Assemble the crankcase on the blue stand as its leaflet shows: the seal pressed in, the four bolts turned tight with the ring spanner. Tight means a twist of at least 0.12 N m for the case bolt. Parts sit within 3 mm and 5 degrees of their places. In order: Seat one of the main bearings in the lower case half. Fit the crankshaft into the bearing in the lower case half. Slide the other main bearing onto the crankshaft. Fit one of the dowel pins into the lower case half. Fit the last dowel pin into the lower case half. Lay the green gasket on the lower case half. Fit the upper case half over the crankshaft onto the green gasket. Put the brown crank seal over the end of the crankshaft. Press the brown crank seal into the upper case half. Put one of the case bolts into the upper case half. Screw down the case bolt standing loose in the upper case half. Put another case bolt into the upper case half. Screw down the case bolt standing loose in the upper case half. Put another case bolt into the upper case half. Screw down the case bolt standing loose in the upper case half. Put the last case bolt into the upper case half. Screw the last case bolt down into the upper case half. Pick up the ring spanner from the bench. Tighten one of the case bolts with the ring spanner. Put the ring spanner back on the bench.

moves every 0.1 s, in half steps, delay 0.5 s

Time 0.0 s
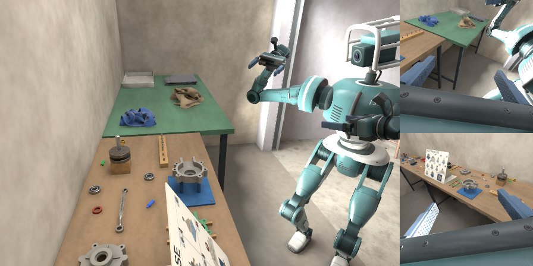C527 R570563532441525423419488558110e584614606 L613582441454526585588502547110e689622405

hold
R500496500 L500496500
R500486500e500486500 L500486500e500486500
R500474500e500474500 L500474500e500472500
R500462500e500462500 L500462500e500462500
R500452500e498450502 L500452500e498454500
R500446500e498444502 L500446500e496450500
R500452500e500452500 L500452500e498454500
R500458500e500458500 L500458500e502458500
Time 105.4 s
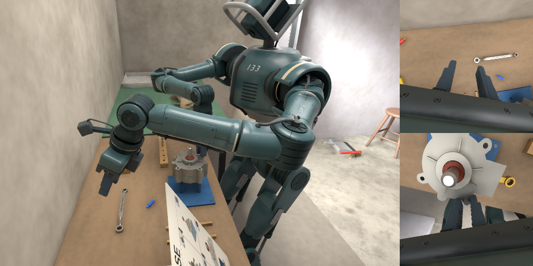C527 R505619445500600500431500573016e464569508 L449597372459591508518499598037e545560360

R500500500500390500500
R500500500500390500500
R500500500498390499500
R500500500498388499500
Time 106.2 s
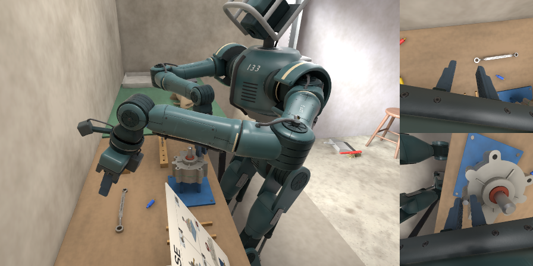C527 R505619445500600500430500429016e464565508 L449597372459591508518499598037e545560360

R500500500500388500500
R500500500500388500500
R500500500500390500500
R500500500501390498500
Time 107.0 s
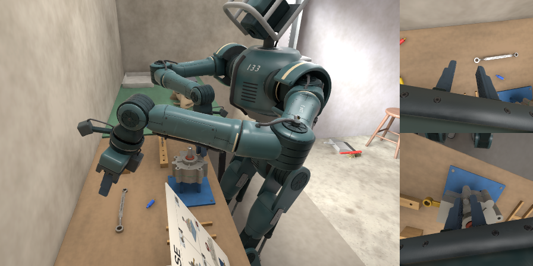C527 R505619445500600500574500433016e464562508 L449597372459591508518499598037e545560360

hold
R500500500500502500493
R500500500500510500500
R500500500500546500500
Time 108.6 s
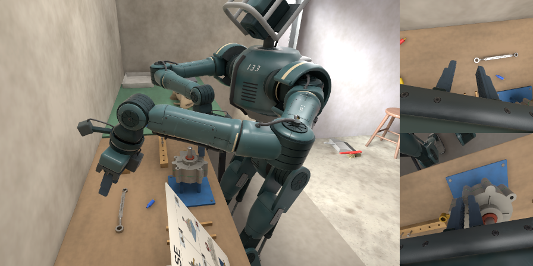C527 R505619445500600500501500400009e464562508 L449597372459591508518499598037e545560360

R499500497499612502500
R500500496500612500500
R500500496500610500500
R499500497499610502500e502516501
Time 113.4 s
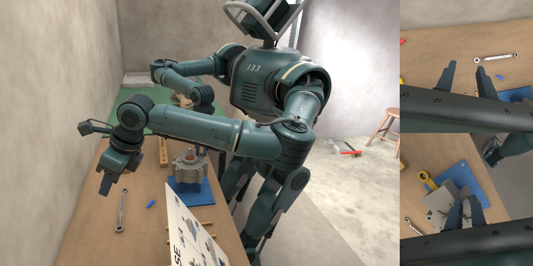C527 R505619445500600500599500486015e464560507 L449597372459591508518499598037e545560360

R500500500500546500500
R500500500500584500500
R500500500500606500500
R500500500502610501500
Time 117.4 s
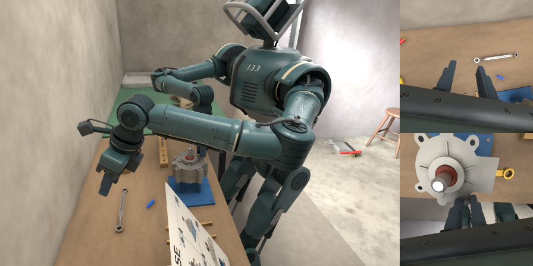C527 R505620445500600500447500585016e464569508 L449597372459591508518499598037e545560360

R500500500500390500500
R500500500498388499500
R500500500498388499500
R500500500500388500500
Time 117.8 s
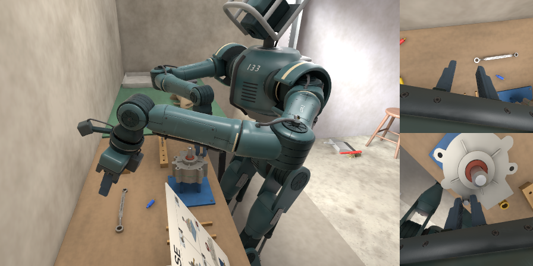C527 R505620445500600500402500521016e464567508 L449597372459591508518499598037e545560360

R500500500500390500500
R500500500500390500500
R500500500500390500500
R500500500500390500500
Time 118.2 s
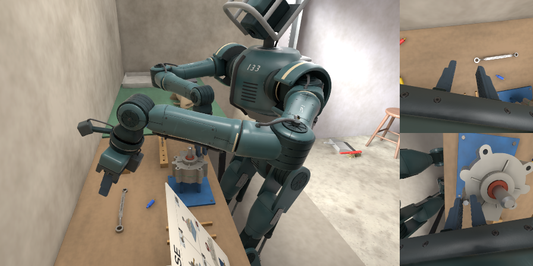C527 R505620445500600500417500444016e464565508 L449597372459591508518499598037e545560360

R500500500500390500500
R500500500501390498500
R500500500501388498500
R500500500500388500500
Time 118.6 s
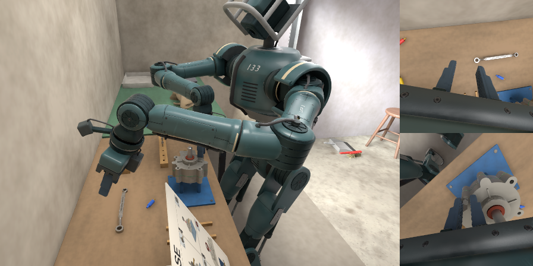C527 R505620445500600500483500401016e464563508 L449597372459591508518499598037e545560360

R500500500498388499500
R500500500498396499500
R500500500500434500500
hold
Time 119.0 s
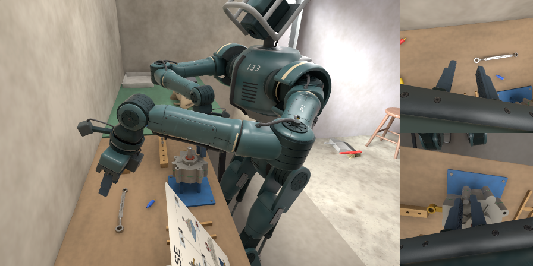C527 R505620445500600500559500419016e464562507 L449597372459591508518499598037e545560360

hold
R500500500500500500500
hold
hold
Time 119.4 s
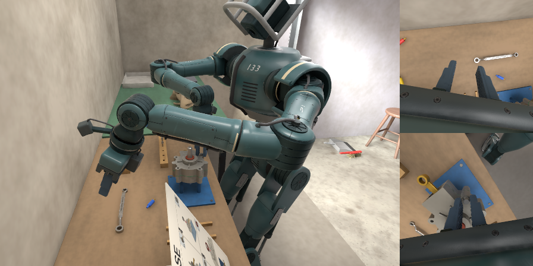C527 R505620445500600500598500482016e464561508 L449597372459591508518499598037e545560360

R500500500500502500493
R500500500500508500500
R500500500500546500500
R500500500500586500500
R500500500500606500500
R500500500500610500500
R500500500500610500500
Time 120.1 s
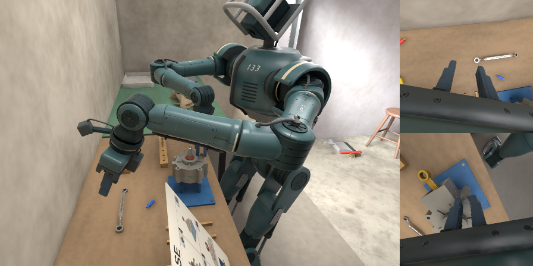C527 R505620445500600500599500486016e464560507 L449597372459591508518499598037e545560360

R500500500502610501500
R501500498500610500500
R501500498500610500500
R501500498500610500500
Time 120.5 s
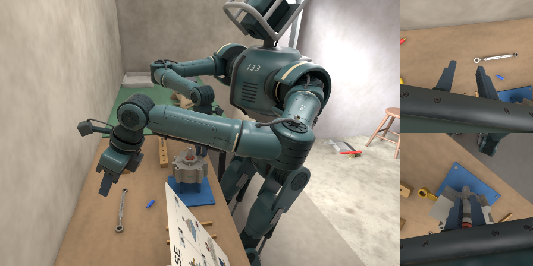C527 R505620445500600500579500439012e464561508 L449597372459591508518499598037e545560360

R501500498500612500500
R501500498500610500500
R501500496500610500500
R501500496499612502500
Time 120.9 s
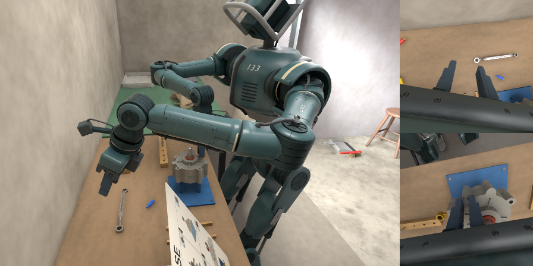C527 R505620445500600500511500401011e464562508 L449597372459591508518499598037e545560360

R500500496499612502500
R500500496497610501500
R500500496497610501500e502516501
R500500496500612500500
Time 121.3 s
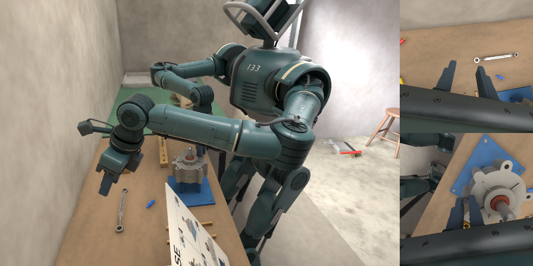C527 R505620445500600501436501423011e464564508 L449597372459591508518499598037e545560360

R500500496500612500500
R497500497499610502500
R497500497499610502500
R497500497499612502500
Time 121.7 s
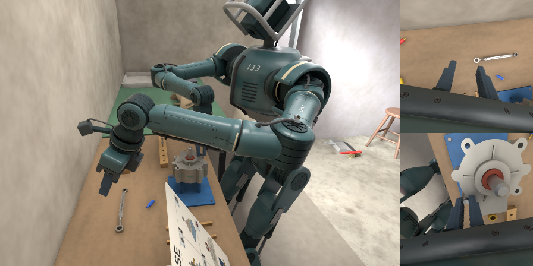C527 R505620445500600501400500492011e464565508 L449597372459591508518499598037e545560360

R497500497499612502500
R497500497499612502500
R496500499499610502500
R496500499499610502500
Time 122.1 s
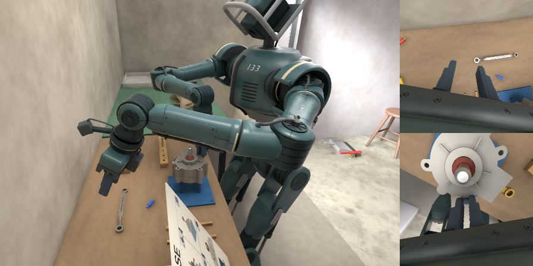C527 R505620445500600501425500567011e464568508 L449597372459591508518499598037e545560360

R496500499502604501504
R496500499500566500500
R498500499500518500500
R500500500499460502500
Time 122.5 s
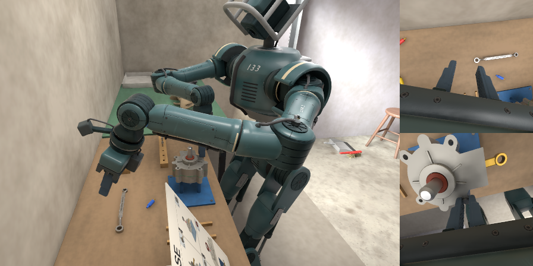C527 R505620445500600500497500600011e465570508 L449597372459591508518499598037e545560360

R500500500500414500500
R500500500500392500500
R500500500500390500500
R502500501500390500500
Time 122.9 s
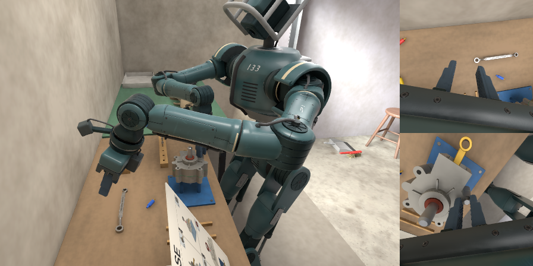C527 R505620445500600500560500580015e465573508 L449597372459591508518499598037e545560360

R500500500498390499500
R500500500498388499500
R500500500500388500500
R500500500500388500500
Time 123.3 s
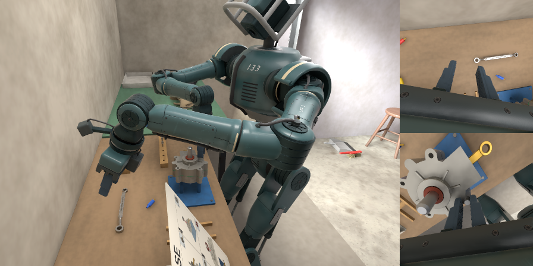C527 R505620445500600500515500599015e465571508 L449597372459591508518499598037e545560360

R500500500500390500500
R500500500500390500500
R500500500500388500500
R500500500499390497500
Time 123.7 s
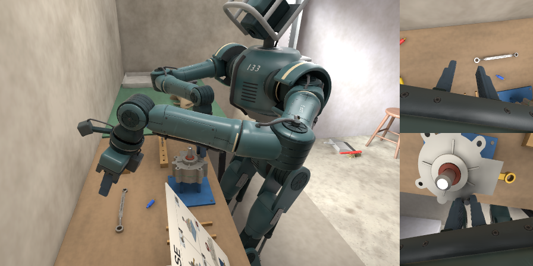C527 R505620445500600500439500579015e464568508 L449597372459591508518499598037e545560360

R500500500499390497500
R500500500500390500500
R500500500500388500500
R500498500500388500500
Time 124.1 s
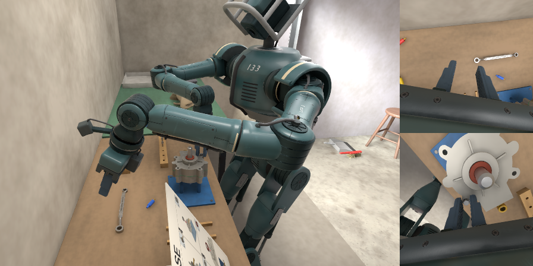C527 R505620445500600500401500511015e464566508 L449597372459591508518499598037e545560360

R498498499498390499500
R500500500498390499500
R500502500500390500500
R500500500500388500500
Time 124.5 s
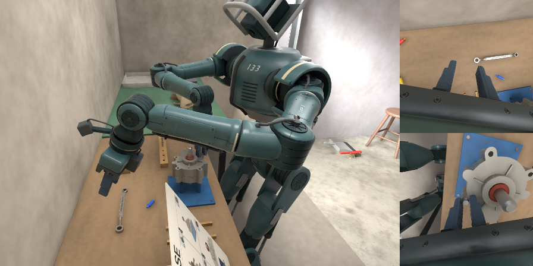C527 R505620445500600500423500436015e464564508 L449597372459591508518499598037e545560360

R500500500500390500500
R500500500500390500500
R500500500500390500500
R500500500500390500500
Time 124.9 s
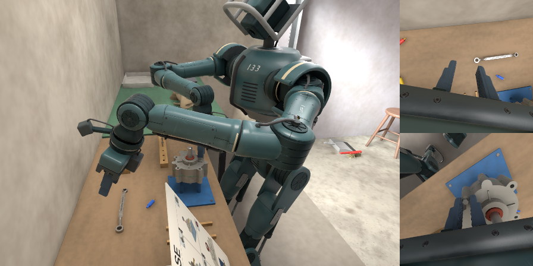C527 R505620445500600500493500400015e464562508 L449597372459591508518499598037e545560360

R500500500500396500500
R500500500500434500500
R500500500500474500500
hold
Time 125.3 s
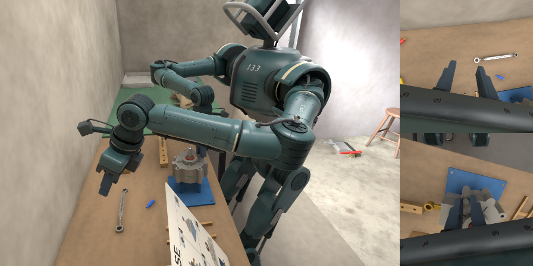C527 R505620445500600500567500426015e464561507 L449597372459591508518499598037e545560360

hold
R500500500500502500494
R500500500500510500500
R500500500500546500500
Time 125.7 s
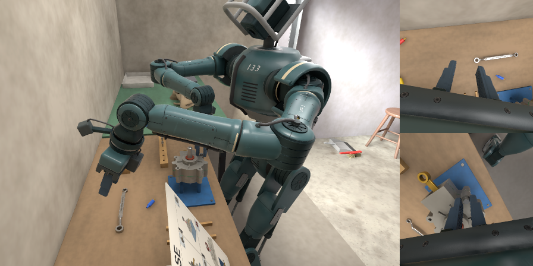C527 R505620445500600500599500484015e464560507 L449597372459591508518499598037e545560360

R500500500500586500500
R500500500500606500500
R500500500500610500497
R500500500500610500500
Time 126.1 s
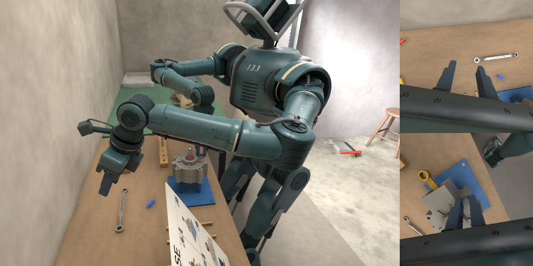C527 R505620445500600500599500485012e464560507 L449597372459591508518499598037e545560360

R500500500500612500500
R501502498500610500500
R501502498500610500500
R501500498500610500500
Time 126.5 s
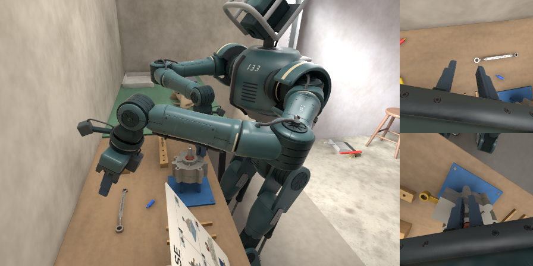C527 R505620445500600500573500432009e464561507 L449597372459591508518499598037e545560360

R501500498500612500500
R501500498500612500500
R501502496500610500500
R501500496500610500500
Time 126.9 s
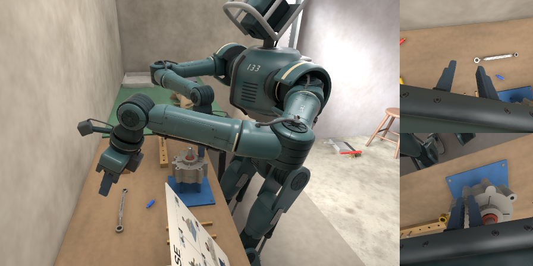C527 R505620445500600500502500400009e464562508 L449597372459591508518499598037e545560360

R500500496500612500500
R500500496499612502500e503518499
R500502496499612502500
R500502496499610502500
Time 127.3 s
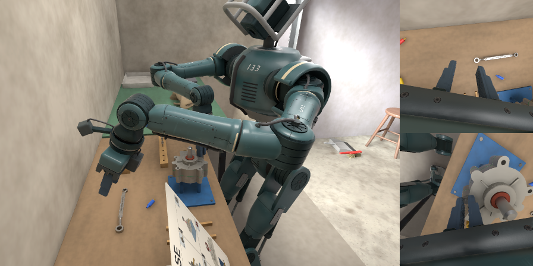C527 R505620445500600500429500430009e464563508 L449597372459591508518499598037e545560360

R500502496500610500500
R497502497499610502500
R497502497499612502500
R497502497499612502500
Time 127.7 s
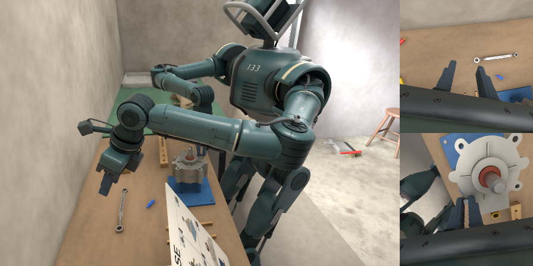C527 R505620445500600501400500503009e464566508 L449597372459591508518500598037e545560360

R497502497499612502500
R497502497499610502500
R496502499499610502500
R496502499500612500500
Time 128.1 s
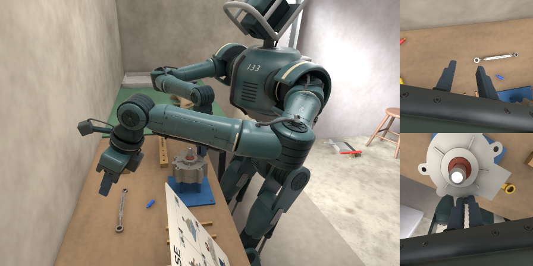C527 R505620445500600500432500574009e464568508 L449597372459591508518499598037e545560360

R496502499500604500506
R496502499499566502500
R498502499500516500500
R500500500500458500500
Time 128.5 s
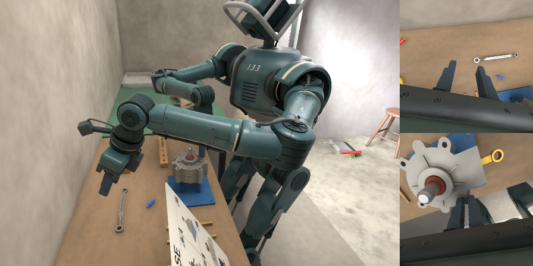C527 R505620445500600500506500600009e465571508 L449597372459591508518499598037e545560360

R500500500500414500500
R500500500500394500500
R500498500500390500500
R500498500500388500500
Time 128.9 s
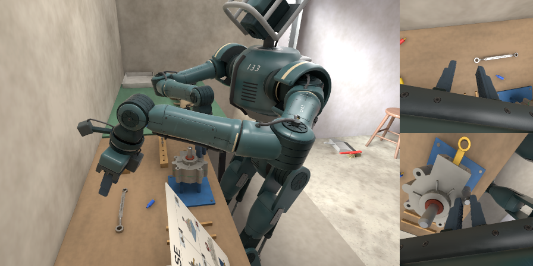C527 R505620445500600499561501579015e465573508 L449597372459591508518499598037e545560360

R500500500500388500500
R500500500498390499500
R500500500498390499500
R500500500500388500500
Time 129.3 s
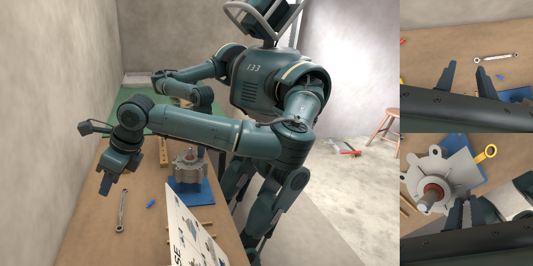C527 R505620445500600500505500600015e465571508 L449597372459591508518499598037e545560360

R500500500500388500500
R500500500500390500500
R500500500498390499500
R500500500498388499500
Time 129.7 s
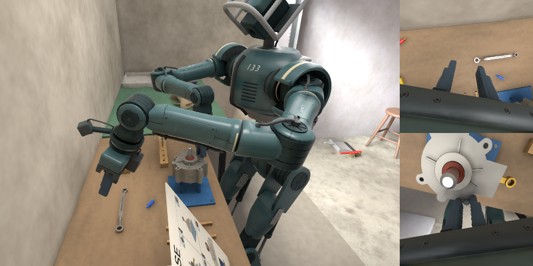C527 R505620445500600500432500573015e464568508 L449597372459591508518499598037e545560360

R500500500500390500500
R500500500500390500500
R500500500500390500500
R500500500500390500500
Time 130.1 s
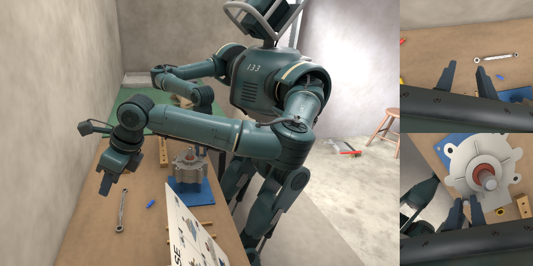C527 R505620445500600500400500501015e464566508 L449597372459591508518499598037e545560360

R500500500500388500500
R500500500501390498500
R500500500501390498500
R500500500500390500500
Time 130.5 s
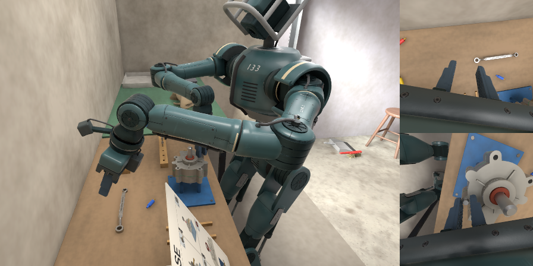C527 R505620445500600500430500429015e464564508 L449597372459591508518499598037e545560360

R500500500498388499500
R500500500498388499500
R500500500500390500500
R500500500500390500500
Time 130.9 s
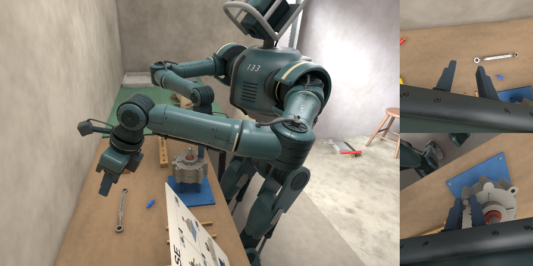C527 R505620445500600500503500400015e464563508 L449597372459591508518499598037e545560360

R500500500500396500500
R500500500500434500500
R500500500500474500500
hold
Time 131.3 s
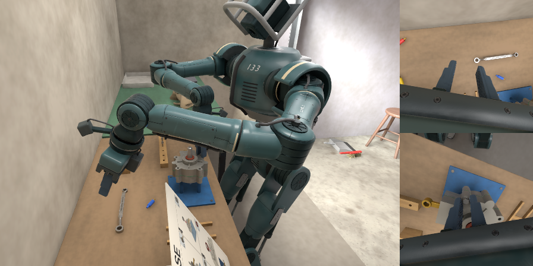C527 R505620445500600500574500433015e464561508 L449597372459591508518499598037e545560360

hold
R500500500500502500494
R500500500500510500500
R500500500500546500500
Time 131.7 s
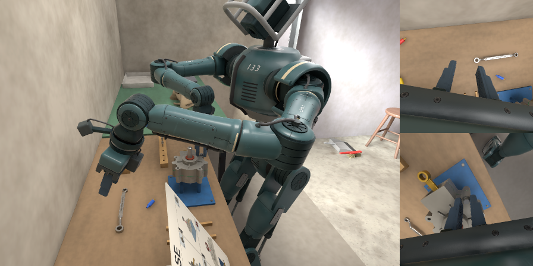C527 R505620445500600500599500486015e464560507 L449597372459591508518499598037e545560360

R500502500500586500497
R500500500500606500500
R500500500502610501500
R500500500502612501500
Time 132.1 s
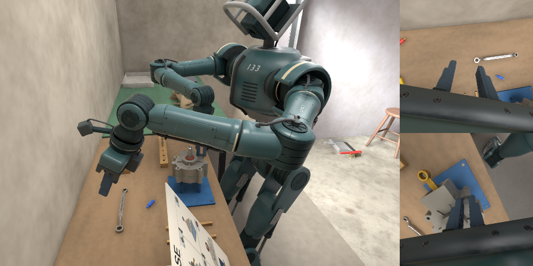C527 R505620445500600500599500486010e464560507 L449597372459591508518499598037e545560360

R500500500500610500500
R501500498500610500500
R501500498500610500500
R501500498500612500500
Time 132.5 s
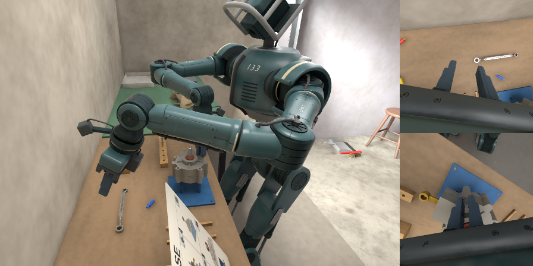C527 R505620445500600500573500432009e464561508 L449597372459591508518499598037e545560360

R501500498499612502500
R501500498499610502500
R501500496500610500500
R501500496500612500500
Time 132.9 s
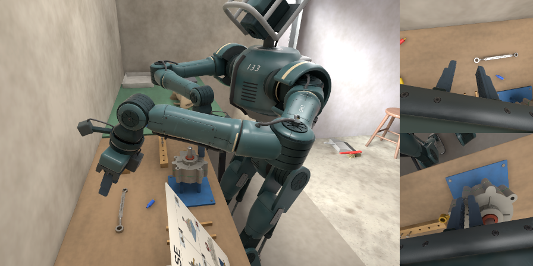C527 R505620445500600501502501400009e464562508 L449597372459591508518499598037e545560360

R500500496500612500500
R500500496499610502500
R500500496499610502500e502518501
R500502496497610501500
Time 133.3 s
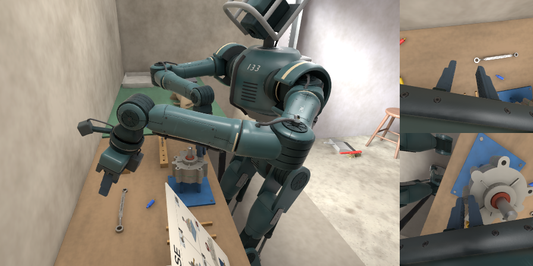C527 R505620445500600500429500430009e464563508 L449597372459591508518499598037e545560360

R500502496497610501500
R497502497499612502500
R497500497500612500500
R497502497500612500500
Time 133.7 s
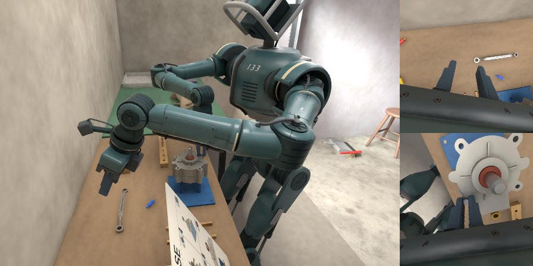C527 R505620445500600501400500503009e464565508 L449597372459591508518500598037e545560360

R497502497499610502500
R497502497499610502500
R496502499499610502500
R496502499500612500500
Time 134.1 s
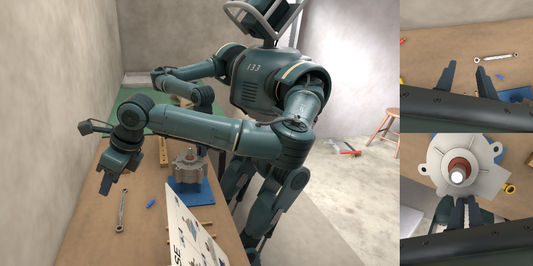C527 R505620445500600500433500574009e464568508 L449597372459591508518499598037e545560360

R496502499502604501508
R496502499502566501500
R498502499500526500500
hold
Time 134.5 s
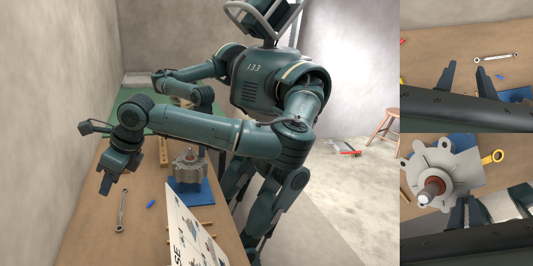C527 R505620445500600500506500600009e465571508 L449597372459591508518499598037e545560360

R500496500
R500486500
R500474500
R500470500
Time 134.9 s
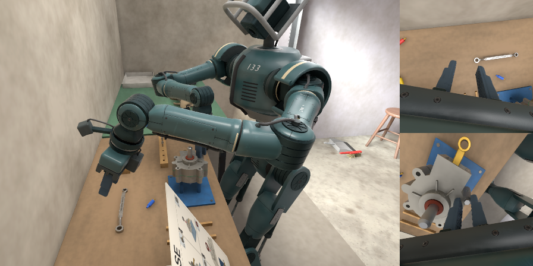C527 R505620445500600500561500579017e465574508 L449597372459591508518499598037e545560360

R500472500
R500482500
hold
hold
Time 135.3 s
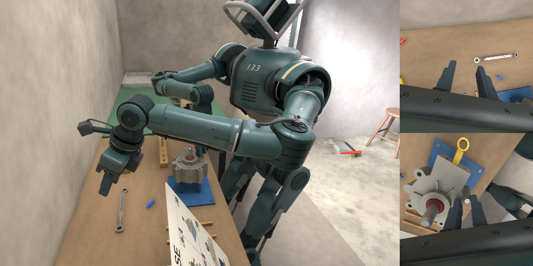C527 R505618445500600500562500579017e465573508 L449597372459591508518499598037e545560360

hold
R490490515500490500503
R478480534500476500500e480468539
R458478561500462500500e472458570
